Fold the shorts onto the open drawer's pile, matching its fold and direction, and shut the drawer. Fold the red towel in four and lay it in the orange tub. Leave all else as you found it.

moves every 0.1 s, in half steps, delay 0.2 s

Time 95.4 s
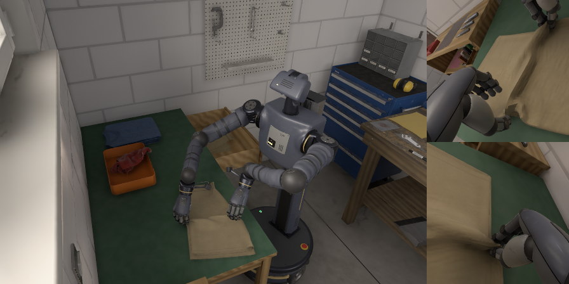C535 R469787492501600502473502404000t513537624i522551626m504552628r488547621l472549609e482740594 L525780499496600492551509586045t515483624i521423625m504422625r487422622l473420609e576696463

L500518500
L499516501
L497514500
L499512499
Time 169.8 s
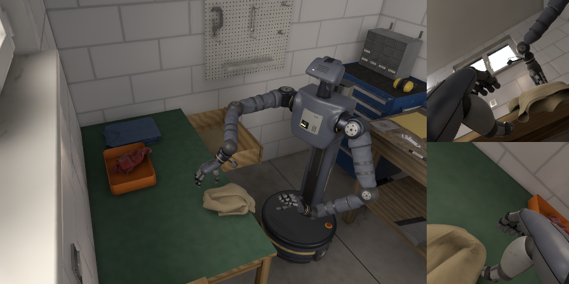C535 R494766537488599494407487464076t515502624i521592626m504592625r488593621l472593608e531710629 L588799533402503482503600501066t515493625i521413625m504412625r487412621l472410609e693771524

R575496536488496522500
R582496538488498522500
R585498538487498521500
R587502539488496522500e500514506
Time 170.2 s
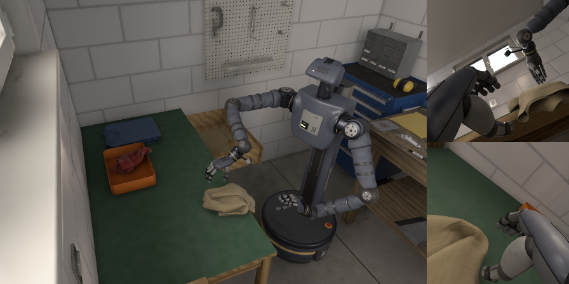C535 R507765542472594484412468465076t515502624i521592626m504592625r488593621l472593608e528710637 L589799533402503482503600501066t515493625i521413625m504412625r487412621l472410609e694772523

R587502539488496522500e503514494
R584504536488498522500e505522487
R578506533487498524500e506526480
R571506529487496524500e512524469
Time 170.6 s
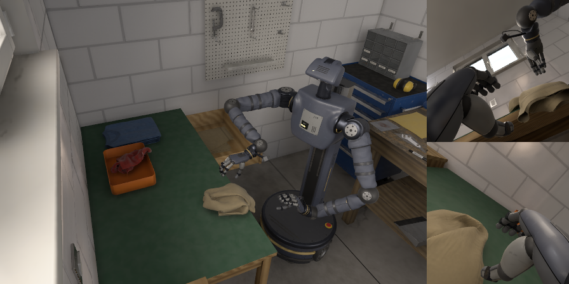C535 R525764550457586473420450467076t515502624i521592626m504592625r488593621l473593608e527713640 L589799533402503482503600501066t515493625i521413625m504412625r487412621l472410609e694772523

R566510529488496522500
R559514524489498521500
R553518519491498517500e519570488
R545520515492498515500e523614525
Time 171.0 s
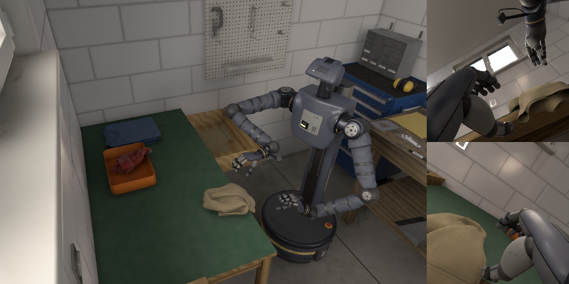C535 R540765557444575464431434471076t515502624i521592626m504592625r488593621l472593608e529719634 L589799533402503482503600501066t515493625i521413625m504412625r487412621l472410609e694772523

R542522521492498515500e534634548
R546528525491498520500e545628548
R553534524489496524500e551610537
R552538520488496525500e550588527
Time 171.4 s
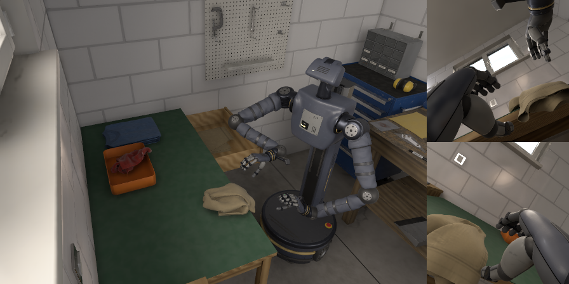C535 R550768560436565458439425475076t515502624i521592626m504592625r488593621l473593608e535739637 L588799533402503482503600501066t515493625i521413625m504412625r487412621l472410609e694772523

R543538517487496524500e545566521
R534536512487496524500e540552520
R524534508488496522500e533540518
R515530505491498517500e525530515
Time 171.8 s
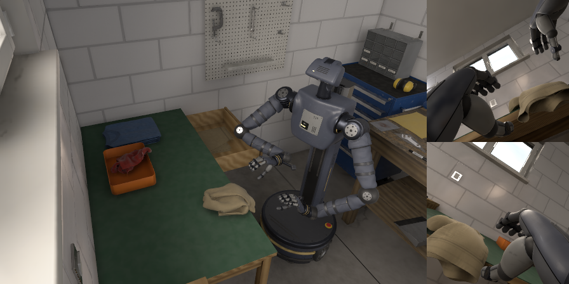C535 R560775565428549452454414481076t515502624i521592626m504592625r488593621l473593608e545759643 L589799533402503482503600501066t515493625i521413625m504412625r487412621l472410609e694772523

R510528502494498511500e519522512
R506528500497498508500e518520510
R503526500497498508500e518518510
R503526500496498507500e518518510
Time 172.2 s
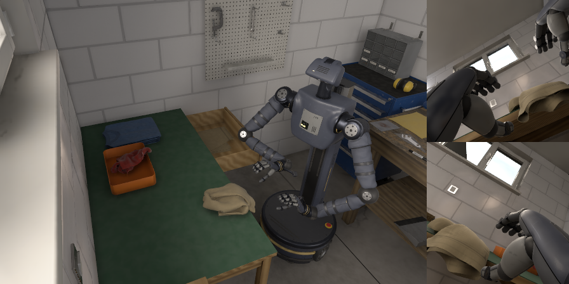C535 R564781566423536447466407486076t515502624i521592626m504592625r488593621l473593608e551766646 L589799533402503482503600501066t515493625i521413625m504412625r487412621l472410609e694772523

R501522499496498507500e515514508
Re508508503
hold
hold
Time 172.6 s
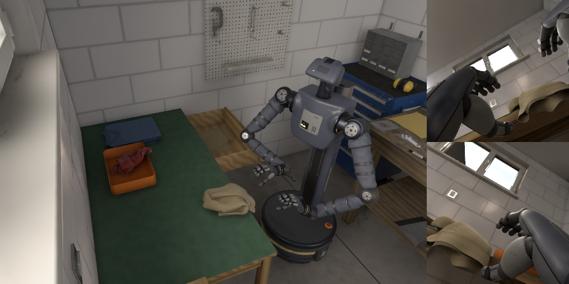C535 R564786566422530445471405488076t515502624i521592626m504592625r488593621l473593608e555769648 L589799533402503482503600501066t515493625i521413625m504412625r487412621l472410609e694772523

R499500501501500501500t500503500r500498500l500499500
R498502504503500503500t500507500i500498500m500498500e504506513
R497502506505500506500t500501500e505508520
R497500508507500510500e504504521
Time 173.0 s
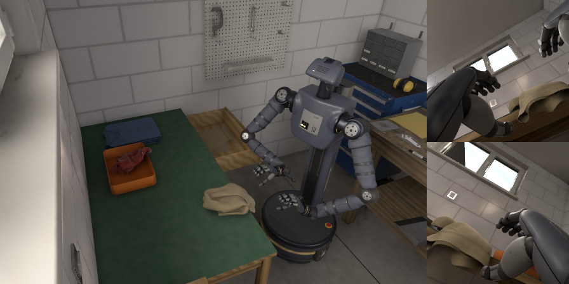C535 R564786566422529445473405488075t515503624i521592626m504592625r488592621l473592608e555769649 L589799533402503482503600501066t515493625i521413625m504412625r487412621l472410609e694772523

R493500510507500513500l499503499e498500521
R491502511508498514500e498500524
R493502510509498516500e499502528
R494500511511498517500e502504531
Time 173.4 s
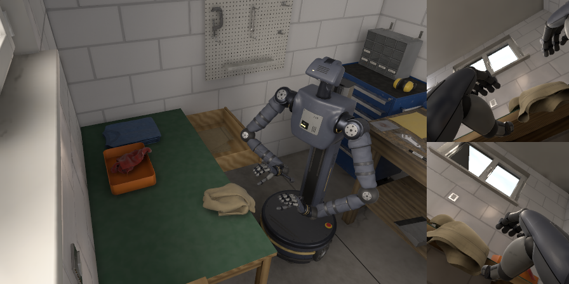C535 R563787568420526447480404483072t515504624i521591626m504591625r488591621l473589609e555770653 L589799533402503482503600501066t515493625i521413625m504412625r487412621l472410609e694772523

R494502511511498517500e505504534
R493500510511498517500e506504533
R491502508511500517500e506504530
R491502505511500517500e498498521
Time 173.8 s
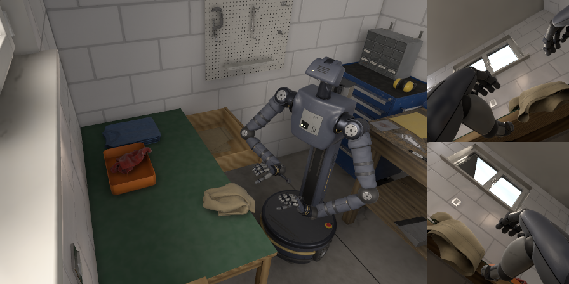C535 R562787570418520447492403475072t515503624i521590626m504591625r488591621l473590609e556771659 L589799533402503482503600501066t515493625i521413625m504412625r487412621l472410609e694772523

R491502505511498517500
R491502505511498517500
R491502505509498516500
R493502504511498514500
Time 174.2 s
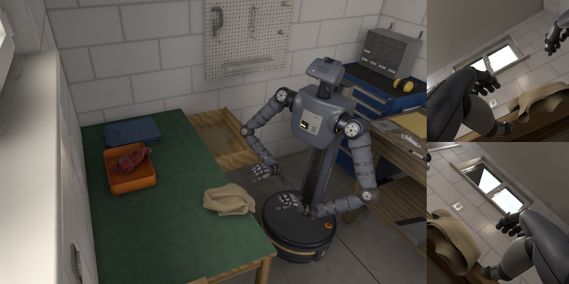C535 R560787571416514448505406467072t515503624i521590626m504591625r488591621l473590609e556771664 L589799533402503482503600501066t515493625i521413625m504412625r487412621l472410609e694772523

R493502504512498516500
R491502503511500517500
R490502501511500517500
R492502500511498517500
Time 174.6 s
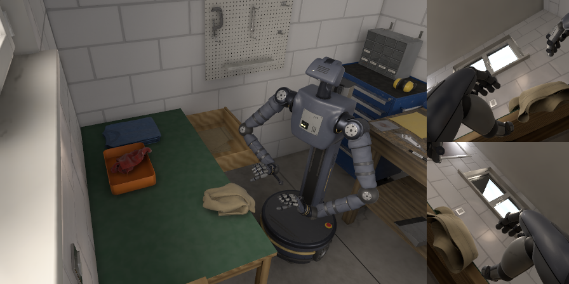C535 R558787572415508448516410460072t515503624i521590626m504591625r488591621l473590609e553769666 L589799533402503482503600501066t515493625i521413625m504412625r487412621l472410609e694772523

R493502501511498517500
R492504500509498516500
R490502498509498516500
R490502498511498517500
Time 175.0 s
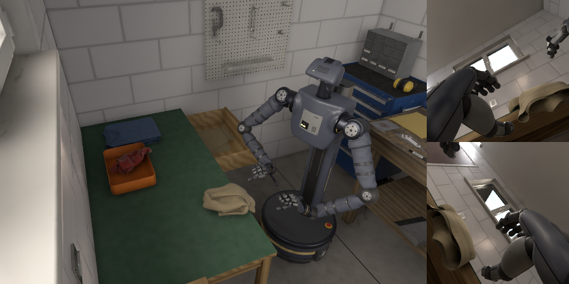C535 R556787572415501448527416453072t515503624i521590626m504591625r488591621l473590609e551767667 L589799533402503482503600501066t515493625i521413625m504412625r487412621l472410609e694772523

R490504498512500516500
R490504498512500516500
R490502498511498517500e484486498
R490502498511498517500
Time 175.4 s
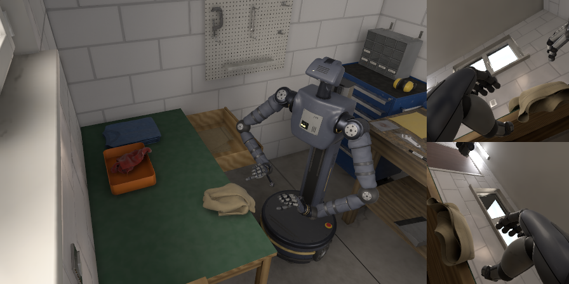C535 R554788572415496447537424447072t515503624i521590626m504591625r488591621l473590609e549764668 L589799533402503482503600501066t515493625i521413625m504412625r487412621l472410609e694772523

R490502495511498517500
R490504495509498516500
R487504495509498516500
R487504495512500516500
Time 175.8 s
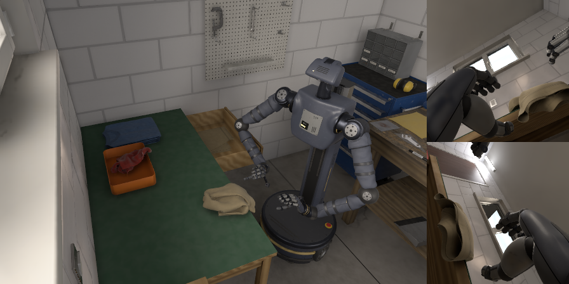C535 R552788571417489445547434442072t515503624i521590626m504591625r488591621l473590609e546762668 L588799533402503482503600501066t515493625i521413625m504412625r487412621l472410609e694772523

R487502495512500516500
R489504494511498517500
R487504493511498517500
R486504494511498517500
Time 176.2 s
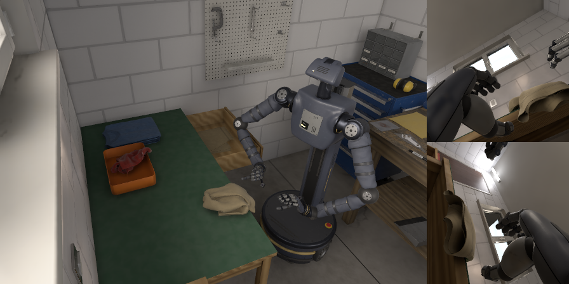C535 R550789570419484444555445437072t515503624i521590626m504591625r488591621l473590609e544759668 L589799533402503482503600501066t515493625i521413625m504412625r487412621l472410609e694772523

R486504494511498517500
R485504492511500514500
R485506487507500510500
R481510480
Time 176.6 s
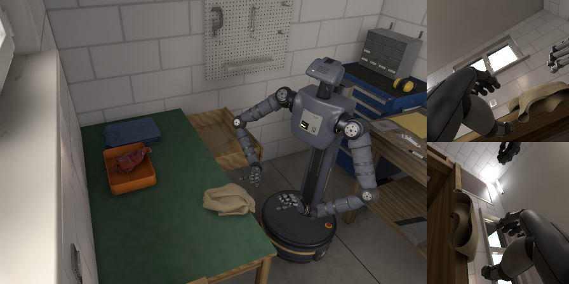C535 R547789568422478441562458434072t515503624i521590626m504591625r488591621l473590609e543757669 L589799533402503482503600501066t515493625i521413625m504412625r487412621l472410609e694772523

R478514471
R474516467e501504466
R476516465
R478514468
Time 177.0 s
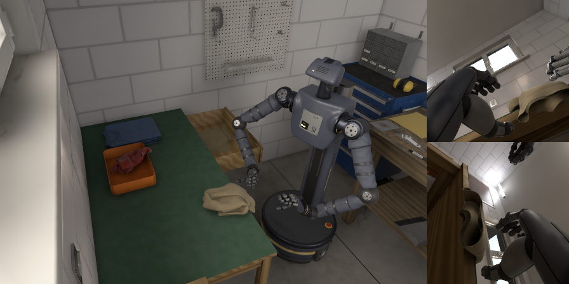C535 R542792563423477441563461433072t515503624i521590626m504591625r488591621l473590609e542757666 L589799533402503482503600501066t515493625i521413625m504412625r487412621l472410609e694772523

R485512478
R492506488
R496502496
hold
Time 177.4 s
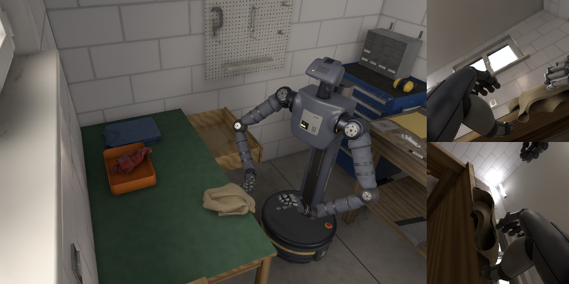C535 R538795558423476441563461433072t515503624i521590626m504591625r488591621l473590609e543758659 L589799533402503482503600501066t515493625i521413625m504412625r487412621l472410609e694772523

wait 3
Rt500502500m500499500r500498500l500499500
Rt500506500i500496500m500495500r500494500l500496500
R500502500l500496500
Rt500506500i500496500m500495500r500494500l499499499
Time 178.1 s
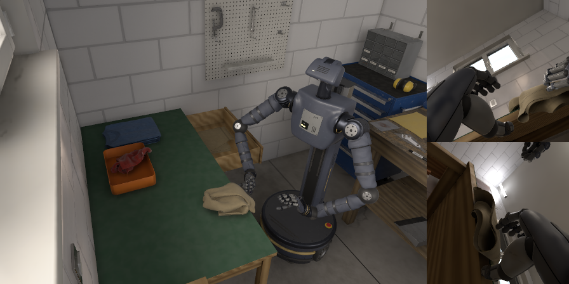C535 R538795557423477441563461433072t515504624i521590626m504591625r488590621l473590609e543758659 L589799533402503482503600501066t515493625i521413625m504412625r487412621l472410609e694772523

Rt500505500i500496500m500495500r500495500l499502499
Rt500505500i500496500m500495500r500495500l499503498
Rt500504500i500496500m500495500r500495500l499507498
Rt500504500i500496500m500495500r500495500l499508498
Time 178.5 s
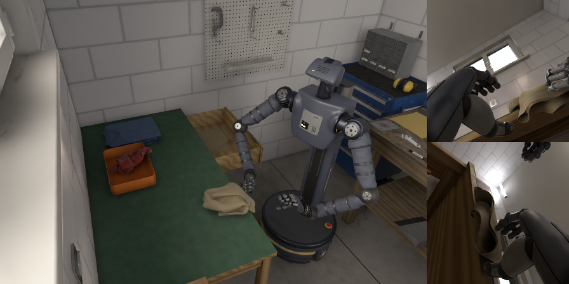C535 R538795557423477441563461433060t515510624i521586626m504585625r488583621l474582611e543759658 L589799533402503482503600501066t515493625i521413625m504412625r487412621l472410609e694772523

Rt500504500i500495500m500495500r500495500
Rt500504500i500495500m500495500r500495500
Rt500504500i500495500m500495500r500496500
Rt500504500i500495500m500495500r500496500
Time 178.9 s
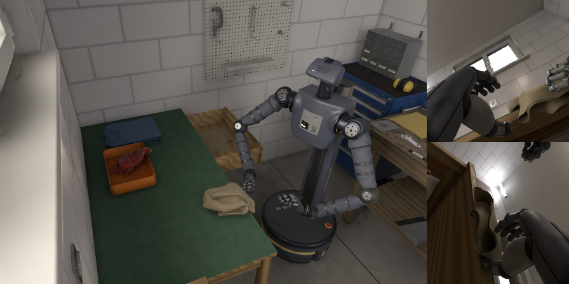C535 R538795557423477441563461433050t515515624i521581626m504578625r488577621l473588609e543759658 L589799533402503482503600501066t515493625i521413625m504412625r487412621l472410609e694772523

Ri500495500m500495500r500496500
Rt500503500i500494500m500495500r500496500
Rt500503500i500494500m500495500r500496500
Rt500503500i500494500m500495500r500496500
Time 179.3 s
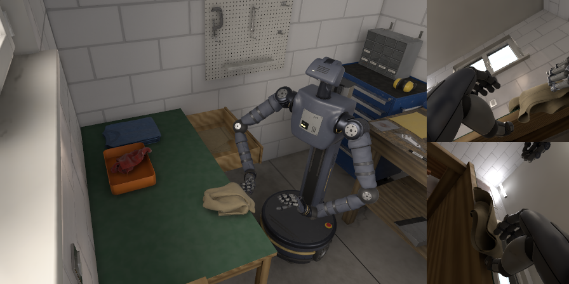C535 R538795557423477441563461433039t515519624i521575626m504572625r488572621l472590609e543759658 L589799533402503482503600501066t515493625i521413625m504412625r487412621l472410609e694772523

Rt500503500i500494500m500495500r500496500
Rt500503500i500494500m500495500r500496500
Rt500504500i500494500m500495500r500496500
Ri500493500m500495500r500496500
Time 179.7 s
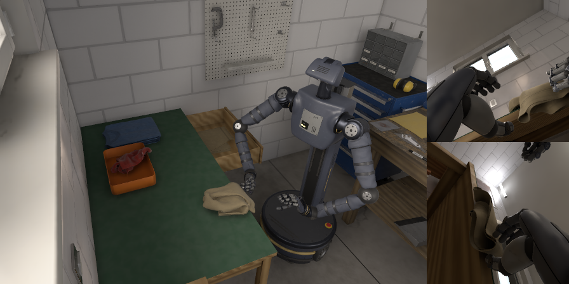C535 R538795557423477441563461433030t515522624i521569626m504566625r488567621l472590609e543759658 L589799533402503482503600501066t515493625i521413625m504412625r487412621l472410609e694772523

Rt500504500i500493499m500495500r500496500
Rt499504500i500493499m500495500r500496500
Rt499504500i500494500m500495500r500496500
Rt500504500i500495500m500495500r499496500
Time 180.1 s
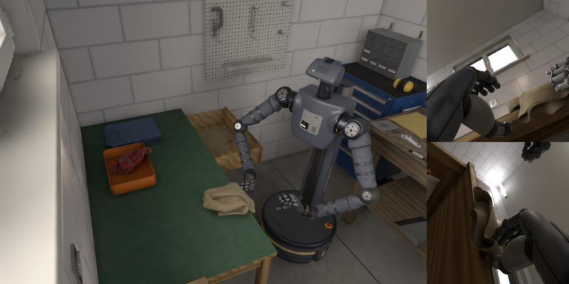C535 R538795557423477441563461433020t516526624i521561626m504560625r488562621l472590609e543759658 L589799533402503482503600501066t515493625i521413625m504412625r487412621l472410609e694772523

Rt500504500i500495500m500495500r499496500
Rt500504500i500493500m500495500r500496500
Rt500505500m500494500r500495500
Rt500505500i500494499m500494500r500495500
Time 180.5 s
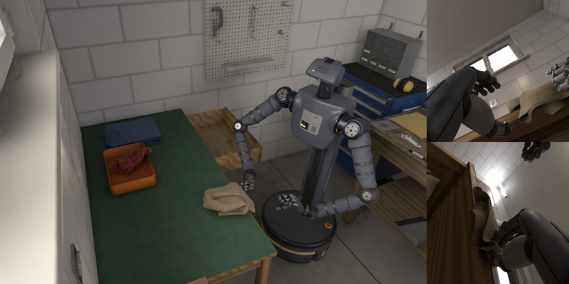C535 R538795557423477441563461433010t515530624i521555626m504554626r487558621l472590609e543759658 L589799533402503482503600501066t515493625i521413625m504412625r487412621l472410609e694772523

Rt500506499i500494498m500494499r500495500
Rt500508499r500495500
Rt501512497i499494498m500495497r500495500
Rt502524491i498488495m501492495
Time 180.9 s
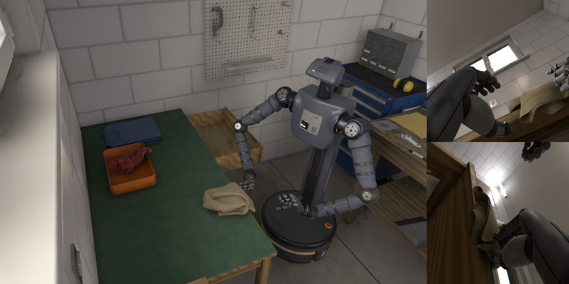C535 R538795557423477441563461433005t515531625i521551626m504550627r487552621l472590609e543759658 L589799533402503482503600501066t515493625i521413625m504412625r487412621l472410609e694772523

Rt504535484i497481491m502489493l501499500
Rt504535484i498480491m502488494
Rl500499500
Rl500498501
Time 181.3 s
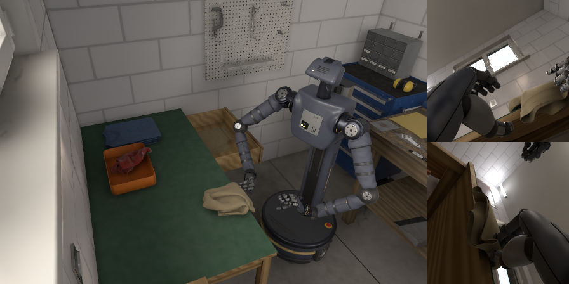C535 R538795557423477441563461433002t515533625i521550626m505550626r487547622l472590609e543759658 L589799533402503482503600501066t515493625i521413625m504412625r487412621l472410609e694772523

R499500499t504536484i497481491
hold
Rl500501500
R501500499i497480490
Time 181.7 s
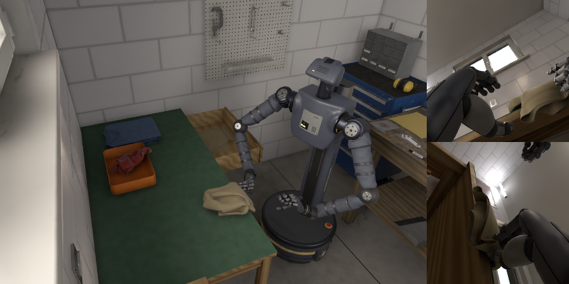C535 R538795557423477441563461433002t515533625i521550625m502549627r487547621l472588610e543759658 L589799533402503482503600501066t515493625i521413625m504412625r487412621l472410609e694772523

hold
R500502500
hold
hold
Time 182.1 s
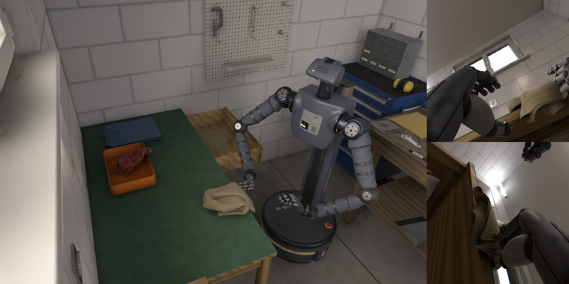C535 R538795557423477441563461433002t515533625i521550626m502549627r488547621l472588610e543759658 L589799533402503482503600501066t515493625i521413625m504412625r487412621l472410609e694772523

hold
R500500497
hold
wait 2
R500502500
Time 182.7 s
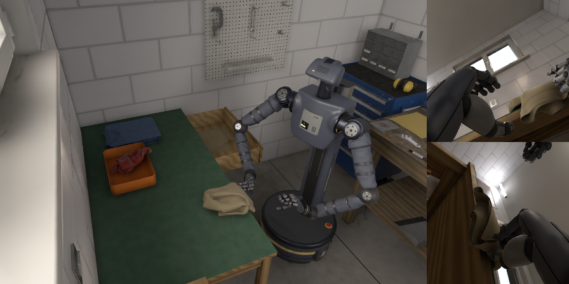C535 R538795556423477441563461433002t515533625i521550626m502549627r488547621l472588610e543759658 L589799533402503482503600501066t515493625i521413625m504412625r487412621l472410609e694772523

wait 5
R499500499
hold
hold
Lt500501500i500499500m500499500r500499500l500499500
R501498501500500497500 L501498499501498499500t500510500i500491500m500491500r500491500l500492497
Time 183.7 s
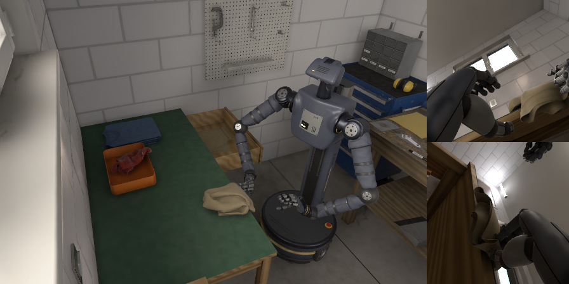C535 R538796556423477441563461433002t515533625i521550626m502549627r488547621l472588610e544759658 L589799533402503482503600501066t515493625i521413625m504412625r487412621l472410609e694772523

R501494501499500496500 L502496496502498496500t500512500i500490500m500488500r500489500l500491496
R503486503499502493500 L502492493502496493500i500490500r500490500
R506480503498504489500 L503488489502494490500
R508474506499504484500 L503484486505492487500
R510470507498504483500 L505480485505492485500
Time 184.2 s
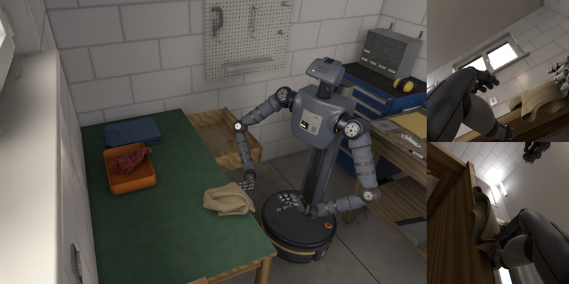C535 R538794557422479441562459433002t515533625i521550626m502549627r488547621l472588610e543759659 L589798532402506480506600502087t515505625i521403625m504402626r487402622l472403606e696771523

R508464506496504481500 L505476482503490483500
R508464506496506479500 L505474479505490482500
R508462506496506479500 L505476479506490480500
R507462504496506479500e493488513 L504474477505490482500
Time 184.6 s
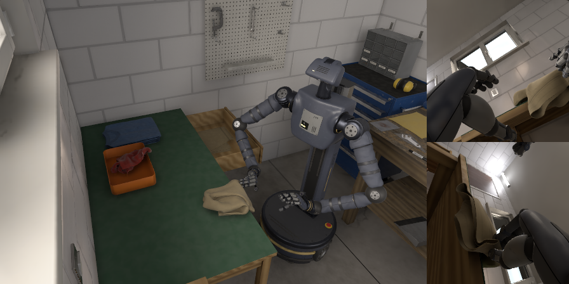C535 R540789558418488444554450432002t514533625i521550626m502550627r488547621l472588610e542757662 L590794529405517475516599506090t515506625i521400625m504400625r487400622l473404606e702767520

R504462504496504479500e493488510 L502472479505488482500
R503460503495506477500e493490510 L502472479506488480500
R503460503495506474500 L502472479506490480500
R501460501495506474500t505536483 L502470479506494480500
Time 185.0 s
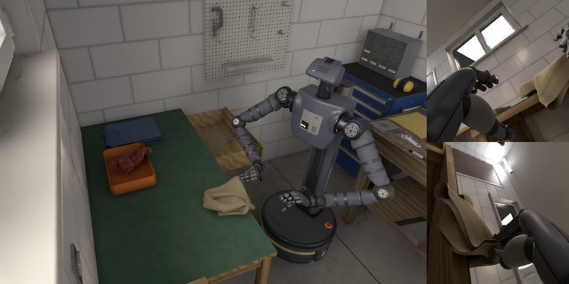C535 R541781559415500447542441431002t514533625i521550625m502550627r488547621l472588610e541755666 L590789524411531468529595511090t515506625i521400625m504400625r487400622l473404606e707761517

R500460500495508472500 L502470476509496478500
R497460500495508469500 L501468475511496476500
R497460500495508469500 L501466475511496476500
R497458500494508467500 L501466475511496476500
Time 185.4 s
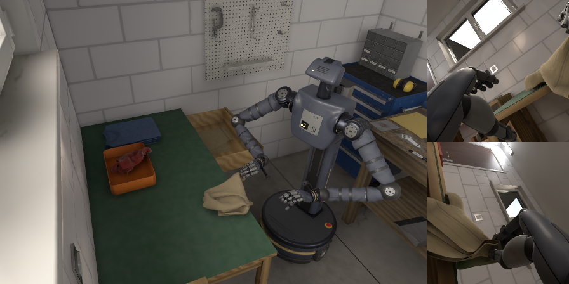C535 R541773559414516451526432432002t514533625i521550625m502550627r488547621l472588610e540754667 L591784519419547466543588518090t515506625i521400625m504400625r487400622l473404606e712756514

R497458500494508467500e493490493 L501466472511496476500
R496458498494508467500 L501464472511498476500
R496458498497510467500 L499464473512498478500
R496460498497510467500 L498464474512496478500
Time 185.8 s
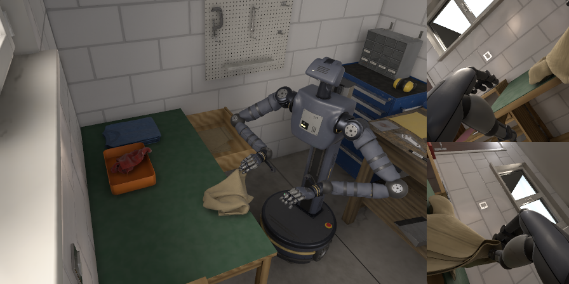C535 R541765560418535455505425434002t514533625i521549625m502549627r488547621l472588610e539752667 L592777513429563468557578526090t515506625i521400625m504400625r487400622l473404606e714747509

R496460498494508467500 L498466474512496475500
R494460500494508467500 L498466474512498475500
R494458500494508467500 L496466476512498475500
R496458498494508467500e489484480 L494468479511496476500
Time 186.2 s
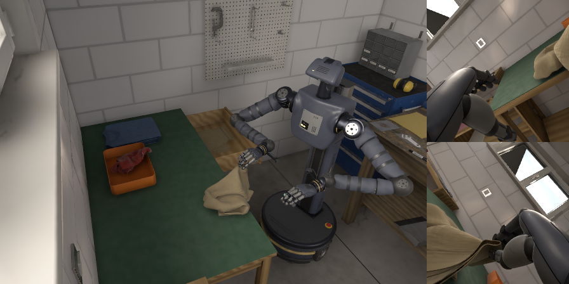C535 R540758559426552459482425436002t513533625i521549625m502549627r488547621l472588610e538751665 L592770508442577473569564534090t515506625i521400625m504400625r487400622l473404606e712737503

R493462498495508466500 L493470481511496476500
R492462500497508467500 L493472484513498476500
R493462498497508467500 L490472487515498481500
R494462500494510467500 L490474490517498486500
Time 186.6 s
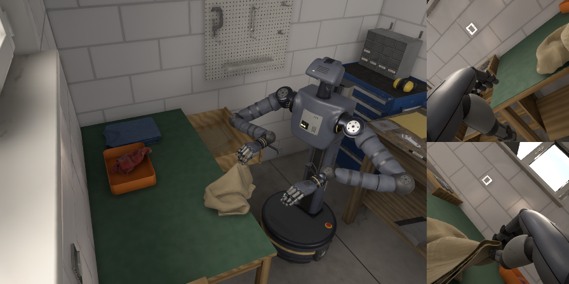C535 R539750559438568460461429441002t513533625i521549625m502549627r488547621l472588610e536748661 L591764503457588478578548540090t515506625i521400625m504400625r487400622l473404606e708730498

R493464498494510467500 L492476488521500491500
R493466498495508469500i498481491 L493476487524500494500
R493464498497508467500 L492474488524500496500
R492466500495508466500e492482480 L490476490524500496500
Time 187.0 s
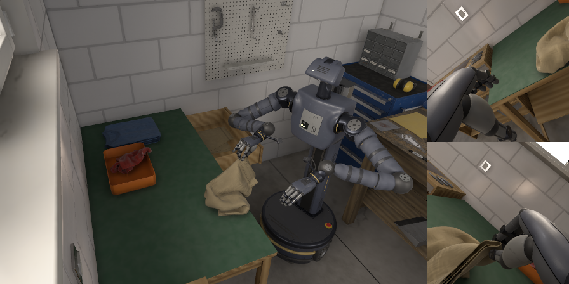C535 R538743559454580461441440447002t513533625i521549625m502549627r488547621l472588610e535746657 L590759501468594489583534545090t515506625i521400625m504400625r487400622l473404606e704726496

R492466500494508467500 L490478487524500496500
R490466498495508469500 L490478487524500496500
R490468498497508467500 L490480490524500496500
R492468500497508467500 L490480490523500498500
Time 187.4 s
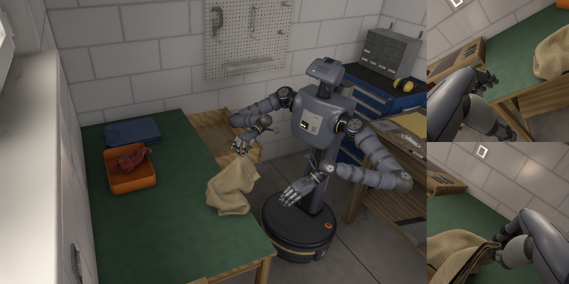C535 R537736558472587460425454452002t512532625i521548625m502549627r488547621l472588610e534743652 L588754499471595506584522550090t515506625i521400625m504400625r487400622l473404606e702724494

R492472500495508469500 L490482490521500496500e486490494
R492474500495508472500 L492482491520500498500
R492478500496506476500 L493486493517500498500
R493482498496504481500 L495490494514500498500
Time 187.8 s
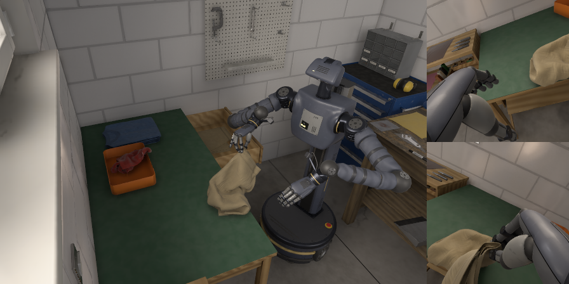C535 R536730558491590458414472458002t512532625i521548625m502549627r488547621l472588610e533742648 L586749497473594523584511553090t515506625i521400625m504400625r487400622l473404606e699722493

R496486498498504486500 L496492496510500499500
R497490500499502490500 L499496499506500500500
L500498500503500500500
hold
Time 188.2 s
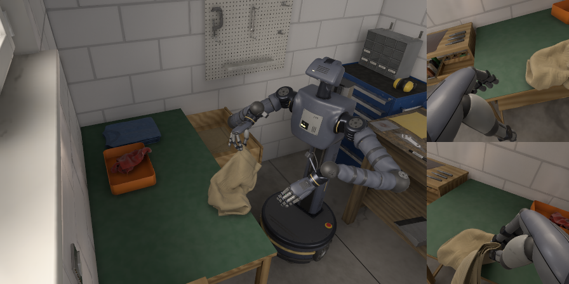C535 R535726557503590456409484462001t512532625i521548625m502549627r488547621l472588610e533741645 L584747496474591533584504554090t515506625i521400625m504400625r487400622l473404606e697722493

hold
hold
R501494501 L500496500
R501486501e499484501 L500486500e500486500
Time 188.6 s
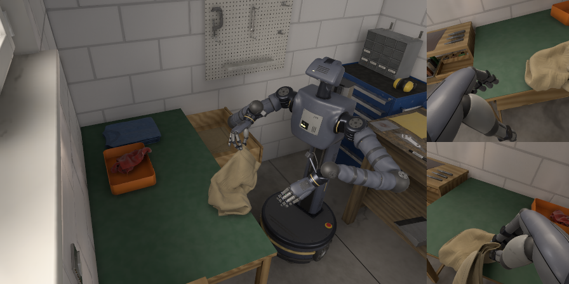C535 R535726557505590456409486462001t512532625i521548625m502549627r488547621l472588610e533740644 L584747496474591534584504554090t515506625i521400625m504400625r487400622l473404606e696722493

R500476500e499474501 L500476500e500474500
R500466500e499466501 L501468501e500466500
R501460501e499462499 L501462501e500462500
R501452501e499456496 L500452500e497458500
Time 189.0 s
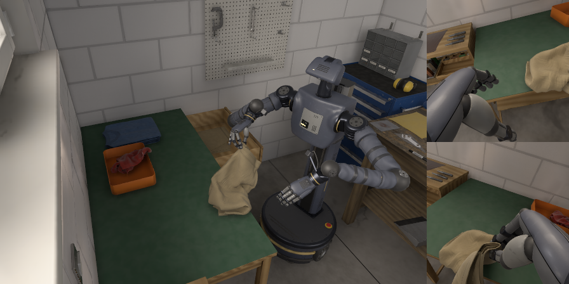C535 R535723557505590456409486462001t512532625i521548625m502549627r488547621l472588610e533738644 L584744496474591534584504554090t515506625i521400625m504400625r487400622l473404606e696719493

R501450501e499454496 L500450500e497458500
R500452500e499454496 L500452500e497458500
R500458500e500460500 L501460501e500460500
R500460500e501460501 L501462501e500460500
